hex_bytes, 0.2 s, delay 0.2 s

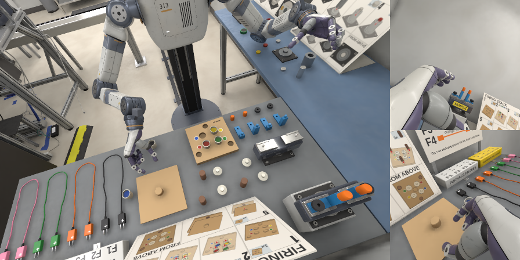R -251 590 239, 53 70 -49, -68 0 -74, 28, tips 15 17 124, 15 77 125, 6 44 74, -10 40 66, -21 39 59. L 316 362 523, -57 19 -80, -68 44 59, 96, tips 15 12 123, 21 -106 124, 4 -106 125, -13 -107 122, -28 -104 102. Base. Camera 665, -11 84 53, 99 13 0

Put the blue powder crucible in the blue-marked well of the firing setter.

78D9D97807BB80284FB5C800800800800800800800800800800800800800800800800800800800800800000800800800800800800800800800800800800800800800800800800
